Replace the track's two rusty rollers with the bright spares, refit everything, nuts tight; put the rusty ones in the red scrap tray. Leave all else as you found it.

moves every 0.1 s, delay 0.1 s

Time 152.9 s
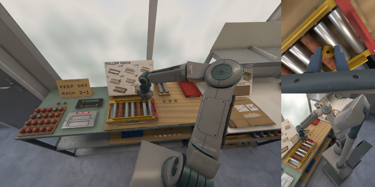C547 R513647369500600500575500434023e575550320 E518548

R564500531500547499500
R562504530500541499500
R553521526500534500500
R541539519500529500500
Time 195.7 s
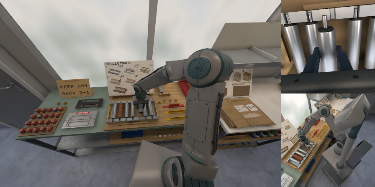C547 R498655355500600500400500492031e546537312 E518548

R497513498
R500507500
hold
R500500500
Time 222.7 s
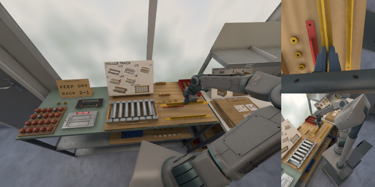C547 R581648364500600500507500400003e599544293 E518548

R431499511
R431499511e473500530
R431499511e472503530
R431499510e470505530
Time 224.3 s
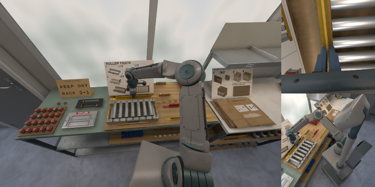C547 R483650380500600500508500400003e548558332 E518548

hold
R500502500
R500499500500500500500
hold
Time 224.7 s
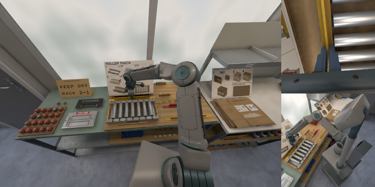C547 R481653380500600500508500400003e547559333 E518548

hold
hold
R501500500
R501502500
R500504500
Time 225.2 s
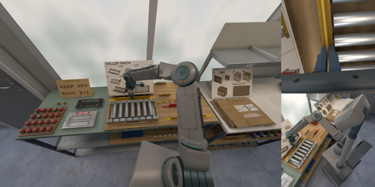C547 R481653380500600500508500400003e547560334 E518548

R500505499
R500505499
R500505499
R500504500
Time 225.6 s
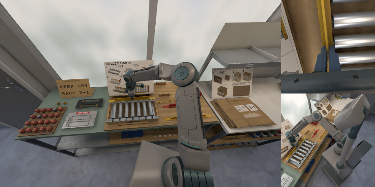C547 R481655380500600500508500400003e547560334 E518548

R500504500
R500505500
R500505499
R500505500
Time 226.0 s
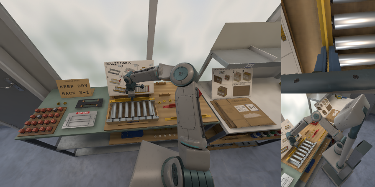C547 R481658380500600500508500400003e546562335 E518548

R500504500
R501504500
R501504500
R500504500
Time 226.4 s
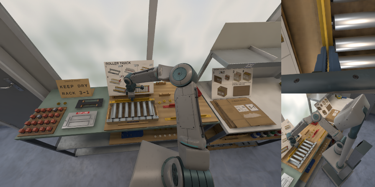C547 R481660380500600500508500400003e546562335 E518548

R500503500
hold
hold
R500499500
hold
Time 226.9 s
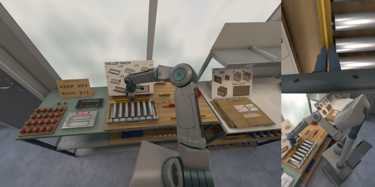C547 R481661380499600500508500400003e546563336 E518548

hold
hold
R500500500500500500527
hold
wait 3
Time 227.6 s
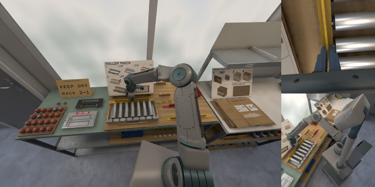C547 R481661380499600500508500400009e546563336 E518548

hold
hold
R501494499
R503485499
R515478496
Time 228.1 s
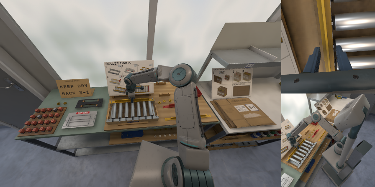C547 R481660380500600500508500400030e547561335 E518548

R531476491500500500495
R548482486
R560490482
R566498481e545479473
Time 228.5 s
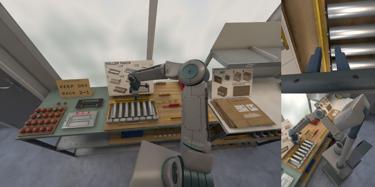C547 R495652376500600500508501400025e559551326 E518548

R568500481e545482471
R568500481e542484469
R568500480e538485466
R568500480e536486465
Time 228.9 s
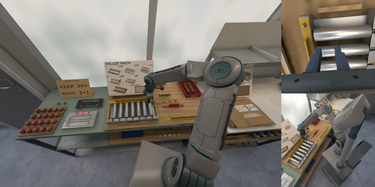C547 R522651369500600501508501400025e576544314 E518548

R568499480e534488464
R567499481e532491464
R567500480e530493464
R567500481e528495464
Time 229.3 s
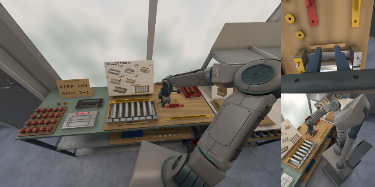C547 R549651361500600500508500400025e589540299 E518548

R568500481e526497464
R568500480e525500464
R567500480
R563506482
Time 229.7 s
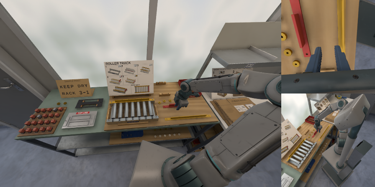C547 R573651354500600500508500400025e597540288 E518548

R558514484
R543523488
R525528492
R509527497
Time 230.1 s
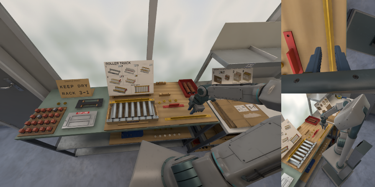C547 R596656347500600500508500400025e606543279 E518548

R502522500
R500513500
R499506500
hold
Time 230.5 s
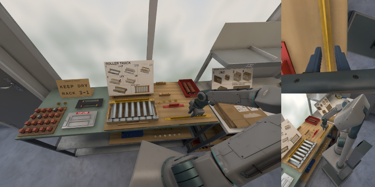C547 R598665346500600500508500400025e609547282 E518548

hold
hold
R500505500
R500511500e506507504
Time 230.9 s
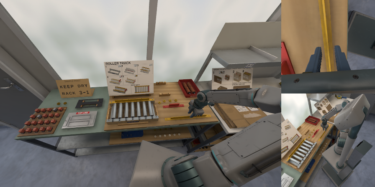C547 R598666347500600500508500400025e609547283 E518548

R500515500
R500515500
R500513499
R500510500
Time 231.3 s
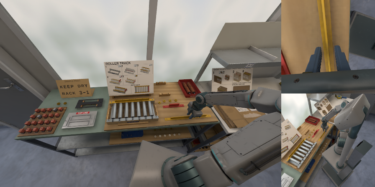C547 R598672347500600500508500400025e611551285 E518548

R500506500
hold
hold
R500500500500500500475
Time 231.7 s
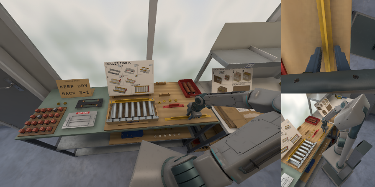C547 R598674347500600500508500400025e612552287 E518548

hold
hold
hold
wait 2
R500493500
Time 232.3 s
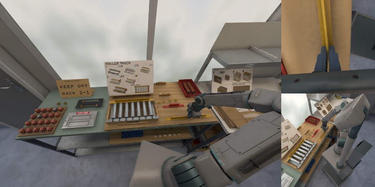C547 R598674347500600500508500400003e612552287 E518548

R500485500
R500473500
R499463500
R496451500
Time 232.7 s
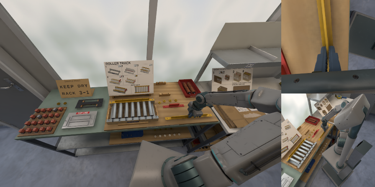C547 R598669346500600500508500400003e610549284 E518548

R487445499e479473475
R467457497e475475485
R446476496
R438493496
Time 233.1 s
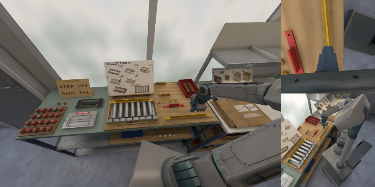C547 R590648346500600500508500400000e599537276 E518548

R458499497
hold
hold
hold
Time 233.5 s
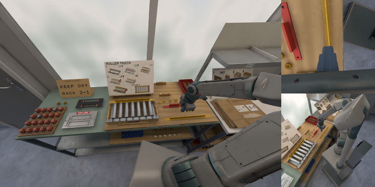C547 R576647345500600500508500400000e594534278 E518548

hold
R512507501500500500526
R525515502
R538523503
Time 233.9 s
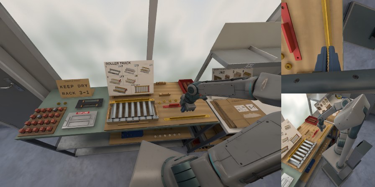C547 R579649345500600500508500400026e597536279 E518548

R541527503
R536528502
R525526502
R514522501
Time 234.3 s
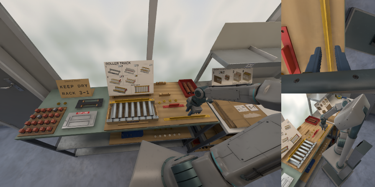C547 R593660346500600500508500400026e606544281 E518548

R507517500
R502510500
hold
hold
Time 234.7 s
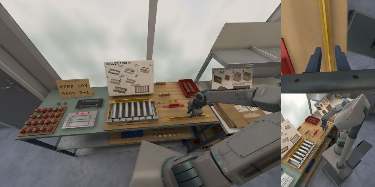C547 R596666346500600500508500400026e608547284 E518548

hold
R500505500
R500511500
R500516500
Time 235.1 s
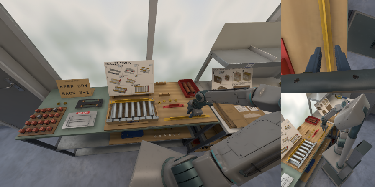C547 R596666346500600500508500400026e608547284 E518548

R500515500
R500513500
R500510500e505507504
R500506500
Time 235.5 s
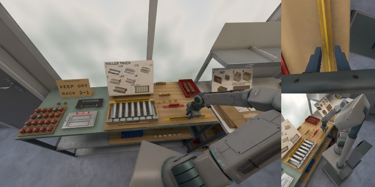C547 R596673346500600500508500400026e610551288 E518548

hold
hold
R500500500500499500474
hold
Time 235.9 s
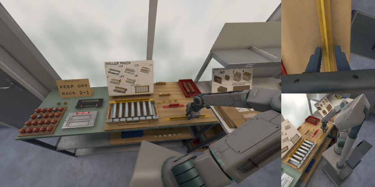C547 R596674346500600500508500400026e610551288 E518548

R500500500500500500500
hold
hold
hold
R500493500
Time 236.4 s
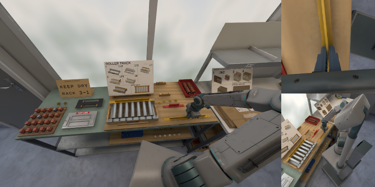C547 R596674346500600500508500400003e610551288 E518548

R500485500
R500473500
R499464500
R496452500
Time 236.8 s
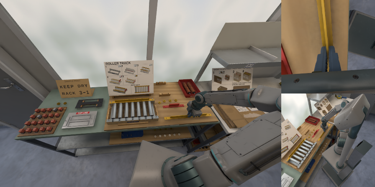C547 R596665346500600500508500400003e607546283 E518548

R488446500
R468456498e475475484
R448474496
R436490495
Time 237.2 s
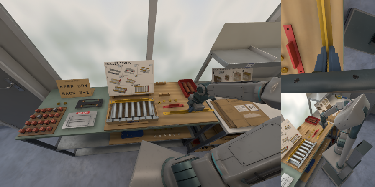C547 R584648346500600500508500400003e598536277 E518548

R433497495
R432499495
R433499495
R432499495
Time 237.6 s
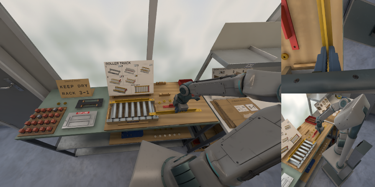C547 R561647344500600500508500400003e588532281 E518548

R432499495e473496522
R432500494e473499523
R433499495e472501525
R433499495e470502525
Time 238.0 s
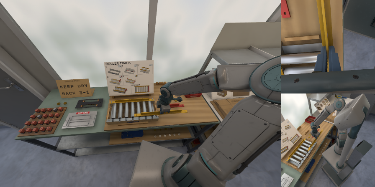C547 R530648341500600500508500400003e573530293 E518548

R432499495e468504527
R433500495e467507527
R434499495e466509527
R440500495e467510525
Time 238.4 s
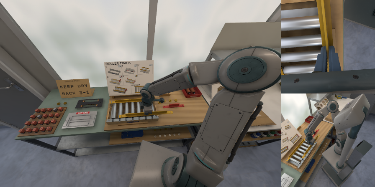C547 R503648339500600500508500400003e560532304 E518548

R448502496e470510522
R461506497e476511518
R474509498500500500500
R486511498
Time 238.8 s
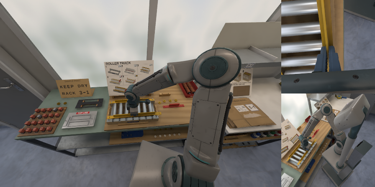C547 R487649338500600500508500400003e552536310 E518548

R494511499
R498506500
hold
hold
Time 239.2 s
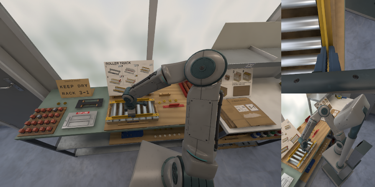C547 R485653338500600500508500400003e548538314 E518548

hold
R500500500
R500501500
R500503500
R500504499
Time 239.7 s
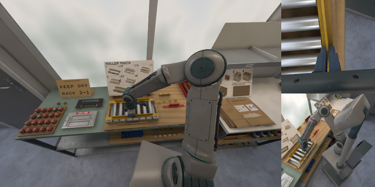C547 R485654338500600500508500400003e547539314 E518548

R500505499
R501504500500501500500
R501505500
R501505500
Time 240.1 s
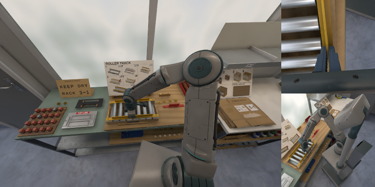C547 R485656338500600500507500400003e547539315 E518548

R500505499
R500504500
R500504500
R500505500
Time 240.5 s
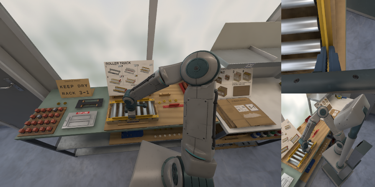C547 R485658338500600500507500400003e546540317 E518548

R500505500
R500505499
R501504500
R501504500
